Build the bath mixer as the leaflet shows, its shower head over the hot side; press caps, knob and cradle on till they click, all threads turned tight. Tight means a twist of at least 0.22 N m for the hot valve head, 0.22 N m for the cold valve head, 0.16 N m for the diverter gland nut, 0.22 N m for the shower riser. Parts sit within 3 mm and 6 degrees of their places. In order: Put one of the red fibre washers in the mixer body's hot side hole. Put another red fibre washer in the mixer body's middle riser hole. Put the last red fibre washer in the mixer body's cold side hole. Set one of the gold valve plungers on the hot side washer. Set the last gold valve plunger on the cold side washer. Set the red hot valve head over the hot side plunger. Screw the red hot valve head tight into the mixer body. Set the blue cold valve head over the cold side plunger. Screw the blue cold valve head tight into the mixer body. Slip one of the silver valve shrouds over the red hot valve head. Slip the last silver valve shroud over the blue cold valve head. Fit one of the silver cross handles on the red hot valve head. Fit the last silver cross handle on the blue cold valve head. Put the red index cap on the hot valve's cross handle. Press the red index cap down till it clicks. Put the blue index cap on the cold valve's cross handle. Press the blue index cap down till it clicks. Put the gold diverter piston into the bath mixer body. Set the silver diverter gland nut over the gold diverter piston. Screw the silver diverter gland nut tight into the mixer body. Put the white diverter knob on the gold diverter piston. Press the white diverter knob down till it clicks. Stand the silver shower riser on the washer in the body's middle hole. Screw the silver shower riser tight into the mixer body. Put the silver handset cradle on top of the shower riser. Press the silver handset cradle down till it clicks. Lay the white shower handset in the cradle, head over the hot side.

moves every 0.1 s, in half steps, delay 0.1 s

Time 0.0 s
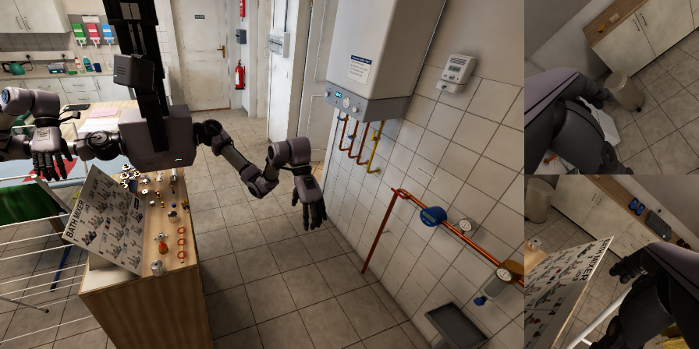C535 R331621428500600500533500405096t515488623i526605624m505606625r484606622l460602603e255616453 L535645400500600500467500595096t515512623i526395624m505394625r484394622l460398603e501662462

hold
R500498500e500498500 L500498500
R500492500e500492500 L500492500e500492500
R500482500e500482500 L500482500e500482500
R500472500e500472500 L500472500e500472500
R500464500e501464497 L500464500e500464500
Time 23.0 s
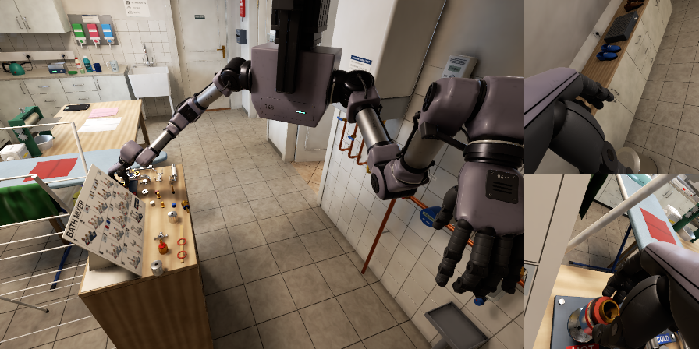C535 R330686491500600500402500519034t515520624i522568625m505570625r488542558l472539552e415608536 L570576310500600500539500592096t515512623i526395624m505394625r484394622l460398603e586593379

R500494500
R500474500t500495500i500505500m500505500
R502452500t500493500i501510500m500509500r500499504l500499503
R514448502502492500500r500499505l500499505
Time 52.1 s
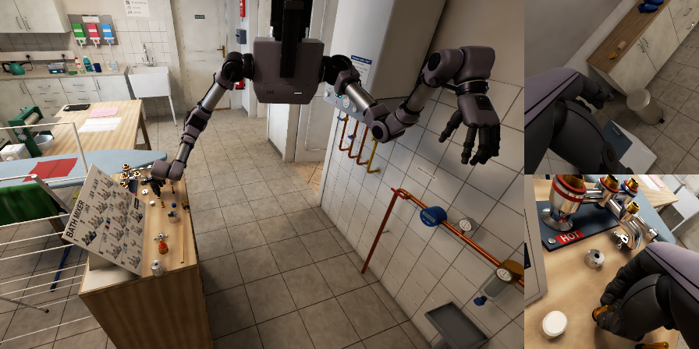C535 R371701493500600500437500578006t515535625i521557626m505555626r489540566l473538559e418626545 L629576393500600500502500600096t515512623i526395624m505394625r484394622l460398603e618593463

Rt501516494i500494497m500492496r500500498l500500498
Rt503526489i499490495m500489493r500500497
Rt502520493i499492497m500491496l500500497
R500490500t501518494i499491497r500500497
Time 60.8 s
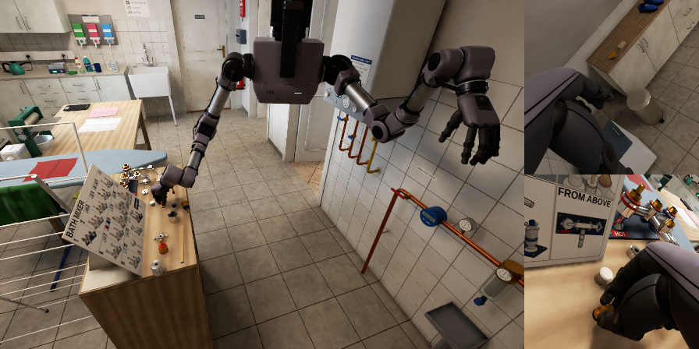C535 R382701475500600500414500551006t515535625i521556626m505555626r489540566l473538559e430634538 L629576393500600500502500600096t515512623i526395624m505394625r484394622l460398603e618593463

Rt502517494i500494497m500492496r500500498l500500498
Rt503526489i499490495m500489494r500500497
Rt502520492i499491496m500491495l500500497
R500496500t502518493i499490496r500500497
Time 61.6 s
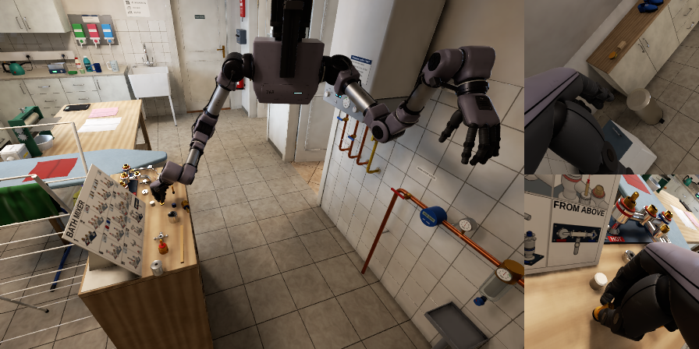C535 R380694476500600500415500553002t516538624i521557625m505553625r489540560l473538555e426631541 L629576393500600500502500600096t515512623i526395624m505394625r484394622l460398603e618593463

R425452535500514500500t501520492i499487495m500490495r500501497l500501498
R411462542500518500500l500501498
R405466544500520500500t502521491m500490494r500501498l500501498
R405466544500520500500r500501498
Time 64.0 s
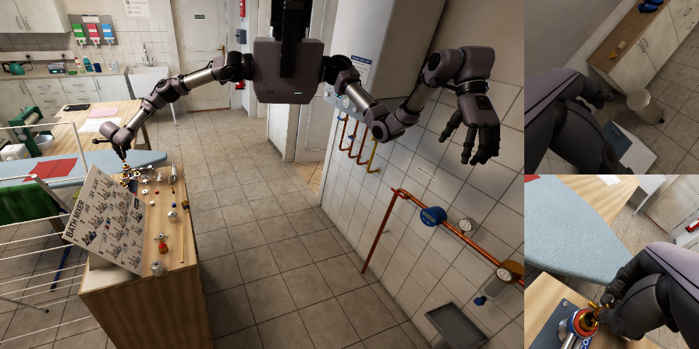C535 R315673534500600502467498594001t515539623i521557625m505553625r488543556l472540551e390588545 L629576393500600500502500600096t515512623i526395624m505394625r484394622l460398603e618593463

R504508493514500503500
R503508495514500503500
R503516497
R500524500
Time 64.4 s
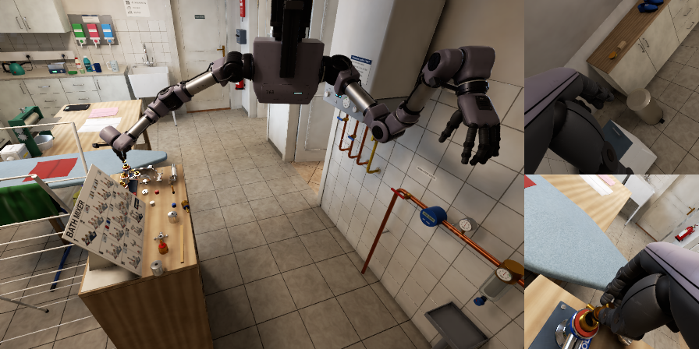C535 R316675533498599510467490594001t515539623i521557625m505553625r488543556l472540551e394598541 L629576393500600500502500600096t515512623i526395624m505394625r484394622l460398603e618593463

R500526500
R500526498
R498522500
R500522500
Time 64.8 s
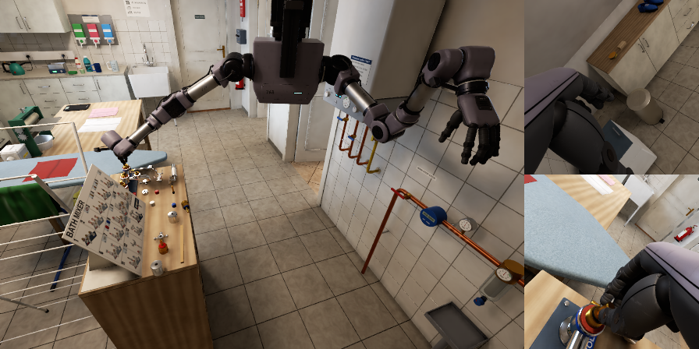C535 R316680533498599510467490594001t515539623i521557625m505553625r488543556l472540551e397604534 L629576393500600500502500600096t515512623i526395624m505394625r484394622l460398603e618593463

R504522499
R507520498t503525489i499486494
R507518498
R507516498
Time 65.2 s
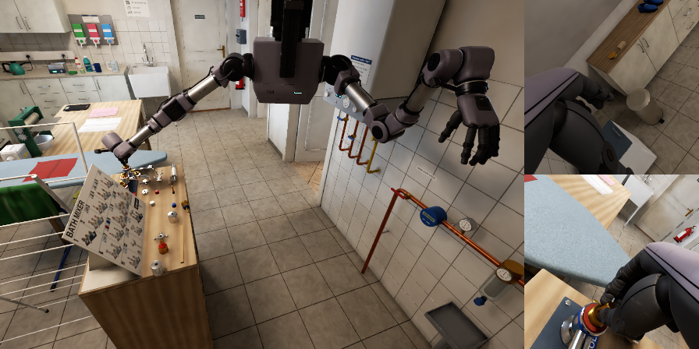C535 R316682533497599511467489594001t516539623i521557625m505553624r488543556l472540551e398605531 L629577393500600500502500600096t515512623i526395624m505394625r484394622l460398603e618593463

hold
R506512499
hold
hold
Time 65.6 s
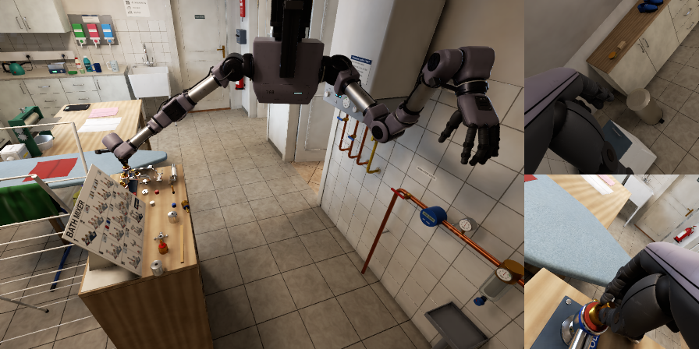C535 R316682533497599511467489594001t516539623i521557625m505553624r488543556l472540551e398606532 L629577393500600500502500600096t515512623i526395624m505394625r484394622l460398603e618593463

R504508499
R502506499
hold
hold
R502506499
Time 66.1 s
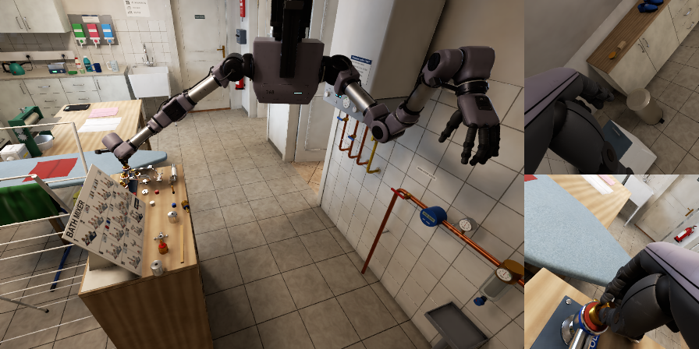C535 R316682533497599510467489594001t516539623i521557625m505553625r488543556l472540551e398605531 L629576393500600500502500600096t515512623i526395624m505394625r484394622l460398603e618593463

hold
Rt502518493i499488496m500490495
R502502499t500506498i500496499m500497499
R500500498t500499500i500501500m500501500
R500500500500500500500
Rt500499500i500501500m500501500
Rm500501500
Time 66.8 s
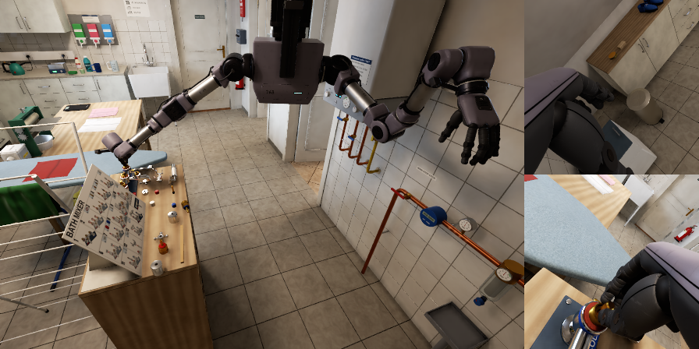C535 R316682533497599510467489594005t516537624i522560626m505555625r488543556l472540551e398605532 L629576393500600500502500600096t515512623i526395624m505394625r484394622l460398603e618593463

R499496498t500497500i500502500m500503500
R502478492500498502500t500493500i501506499m500510500r500499503l500499502
R511460482500492502500t500489501i501510499m500515500r500499505l500499504
R534470455500482498500t499488500i501513498m500517499r500499505l500499505
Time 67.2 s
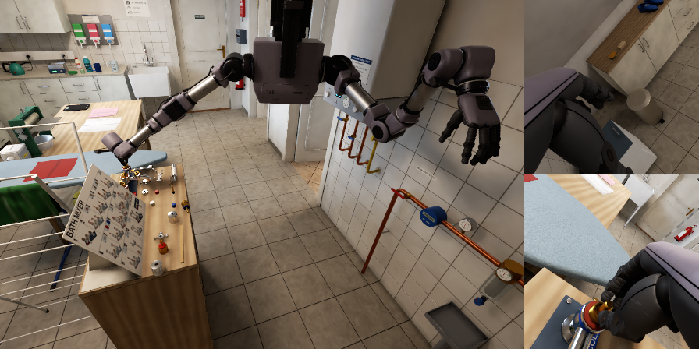C535 R316680532497599510467489594011t516535624i522563626m505559625r488543556l472540551e397604535 L629576393500600500502500600096t515512623i526395624m505394625r484394622l460398603e618593463

R558492424499472496500t499487500i501511500m500512500r500499505l500499505
R572508407497466495500t500489500i501508500m500508500r500499505l500499504
R571508406499466496500i500503501r500498504l500499504
R566508407499468496500
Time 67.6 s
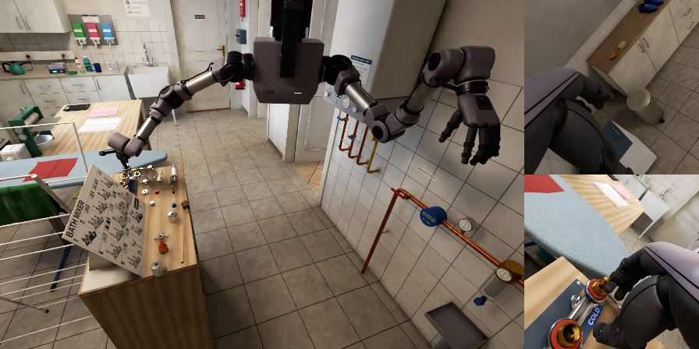C535 R326677519496599509450490586041t515520624i523576625m505575625r489541563l473538557e393594546 L629576393500600500502500600096t515512623i526395624m505394625r484394622l460398603e618593463

R569508404497466495500t500499500r500499501
R568508408497466495500
R566508409499466498500
R566508407499466498500
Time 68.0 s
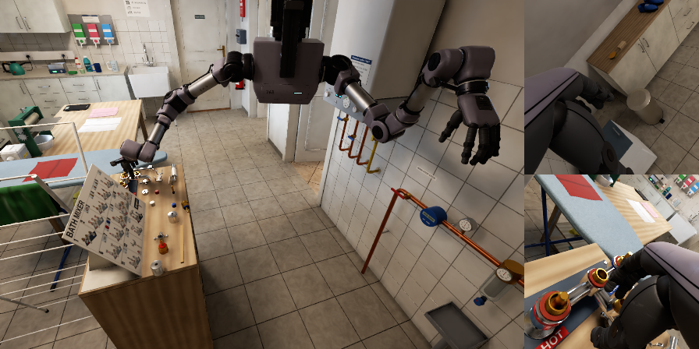C535 R342678497496600507428492569045t515517624i523577625m505577625r489540566l473538560e399606545 L629576393500600500502500600096t515512623i526395624m505394625r484394622l460398603e618593463

R566508409499466498500
R566508407499466498500
R566508407499466498500
R569508406497466497500
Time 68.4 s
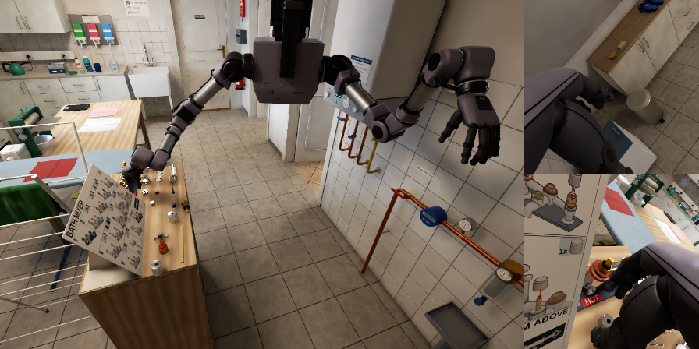C535 R356680477496600506413494550045t515517624i523577625m505577625r489540566l473538560e411620537 L629576393500600500502500600096t515512623i526395624m505394625r484394622l460398603e618593463

R566508409497466497500
R566508409499466498500
R566508407499466498500
R566508409499468498500
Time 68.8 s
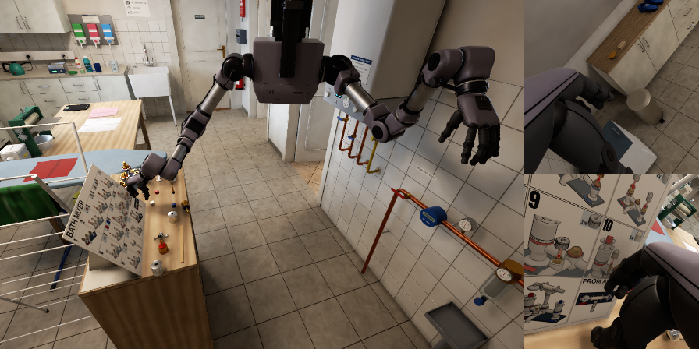C535 R368681460497600504405496529045t515517624i523577625m505577625r489540566l473538560e420628529 L629576393500600500502500600096t515512623i526395624m505394625r484394622l460398603e618593463

R566508409497468497500
R566508407497466497500
R566508407498466500500
R566508409498466500500
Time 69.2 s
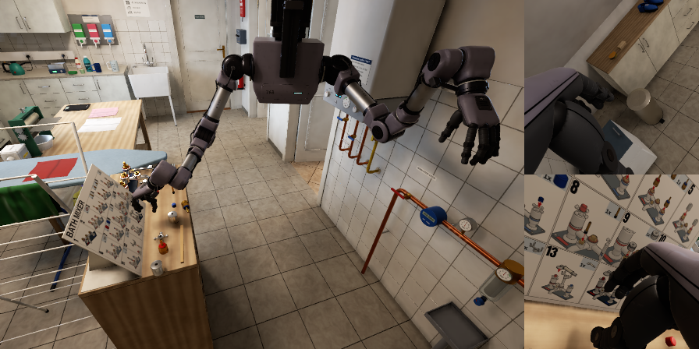C535 R384682438498600502400498503045t515517624i523577625m505577625r489540566l473538560e437634513 L629576393500600500502500600096t515512623i526395624m505394625r484394622l460398603e618593463

R566508409497466497500
R566506409497468497500
R562506414499470498500
R550506430499474498500
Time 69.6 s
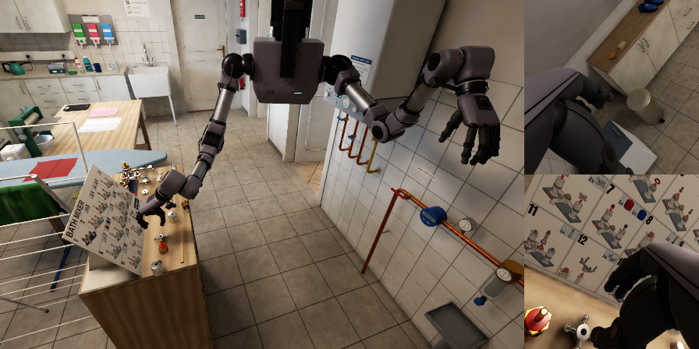C535 R398684419499600501402499479045t515517624i523577625m505577625r489540566l473538560e448633501 L629576393500600500502500600096t515512623i526395624m505394625r484394622l460398603e618593463

R535504449498480500500
R518502476498490500500
hold
hold
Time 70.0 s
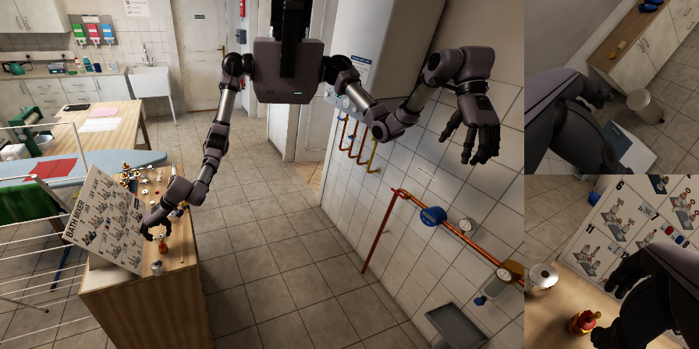C535 R405685409500600500406500467045t515517624i523577625m505577625r489540566l473538560e451632497 L629576393500600500502500600096t515512623i526395624m505394625r484394622l460398603e618593463

hold
hold
hold
R498524500
R498548500
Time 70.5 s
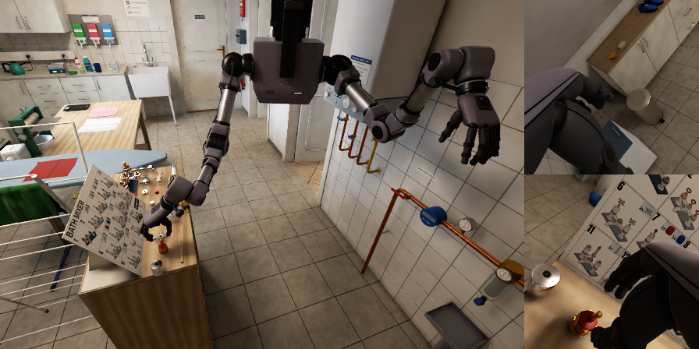C535 R405685410500600500406500467045t515517624i523577625m505577625r489540566l473538560e451632497 L629576393500600500502500600096t515512623i526395624m505394625r484394622l460398603e618593463

R500562500
R500560500
R500550500
R500540502
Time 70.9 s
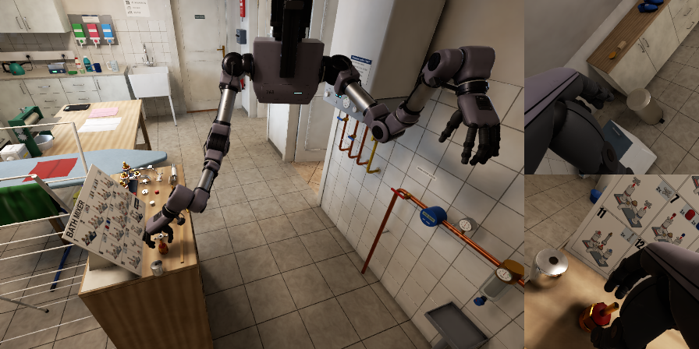C535 R404697410500600500405500467045t515517624i523577625m505577625r489540566l473538560e453631494 L629576393500600500502500600096t515512623i526395624m505394625r484394622l460398603e618593463

R500522500
hold
hold
hold
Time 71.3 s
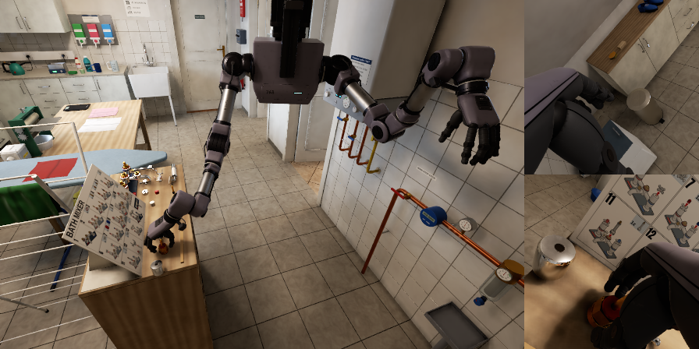C535 R404701409500600500406500467045t515517624i523577625m505577625r489540566l473538560e453630493 L629576393500600500502500600096t515512623i526395624m505394625r484394622l460398603e618593463

Rt500502500i500498500m500499500
Rt500505500i500495500m500496500
hold
Rt500504500i500495500m500496500
Rt500504500i500495500m500496500
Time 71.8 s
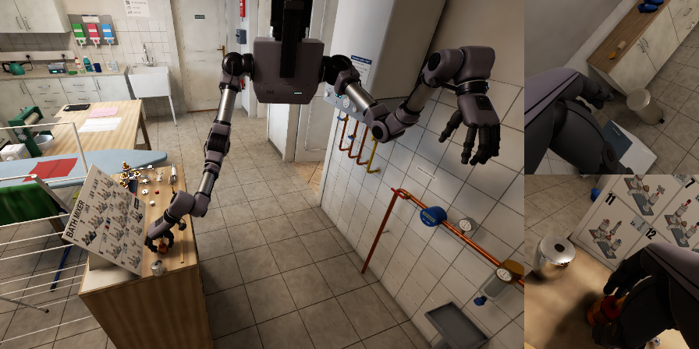C535 R404701410500600500405500467037t515521624i523572625m505573625r489540566l473538560e453631493 L629576393500600500502500600096t515512623i526395624m505394625r484394622l460398603e618593463

Ri500495500m500496500
Rt500503500i500495500m500496500
Rt500503500i500495500m500496500
Rt500504500i499495500m500496501
